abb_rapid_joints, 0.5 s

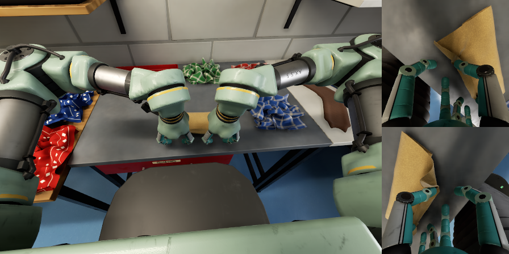R joints 100 33 -93 139 -131 109 74, 372 -121 805, 22 -2 -97, -97 6 -22, 41, tips 0 -29 147, 25 14 147, -25 14 147. L joints 96 16 -90 128 -133 113 71, 381 19 805, 22 -1 -97, 97 -6 22, 41, tips 0 29 147, 24 -14 147, -24 -14 147. Torso joints 179. Base. Head -5 51. Camera 101 -7 1208, 62 -5 -78, -8 -100 0
T_ROB_R: MoveAbsJ [99.7,33.2,-93.3,138.6,-130.7,109.3,73.7], vmax, fine, tool0;
T_ROB_R: g_MoveTo 41.3;
T_ROB_R: Set_thumb [0.0,-28.8,146.7];
T_ROB_R: Set_index [24.8,14.3,146.9];
T_ROB_R: Set_middle [-24.7,14.4,146.8];
T_ROB_L: MoveAbsJ [96.4,16.5,-89.8,127.8,-133.2,112.6,70.9], vmax, fine, tool0;
T_ROB_L: g_MoveTo 40.7;
T_ROB_L: Set_thumb [0.0,28.5,146.9];
T_ROB_L: Set_index [24.4,-14.3,147.0];
T_ROB_L: Set_middle [-24.5,-14.1,147.0];
Set_torso [178.7];
Set_base [0.0,0.0,0.0];
Set_head [-4.7,51.4];

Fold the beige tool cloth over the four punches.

T_ROB_R: MoveAbsJ [101.5,34.5,-89.4,126.0,-114.9,110.1,59.4], vmax, fine, tool0;
T_ROB_R: g_MoveTo 58.5;
T_ROB_R: Set_thumb [0.0,-37.2,146.7];
T_ROB_R: Set_index [32.3,18.7,147.0];
T_ROB_R: Set_middle [-32.2,18.8,146.8];
T_ROB_L: MoveAbsJ [98.0,17.4,-85.7,115.3,-118.8,113.9,57.3], vmax, fine, tool0;
T_ROB_L: g_MoveTo 57.9;
T_ROB_L: Set_thumb [0.0,37.2,146.9];
T_ROB_L: Set_index [31.9,-18.5,147.0];
T_ROB_L: Set_middle [-32.0,-18.2,147.0];
Set_base [-0.1,0.1,0.0];
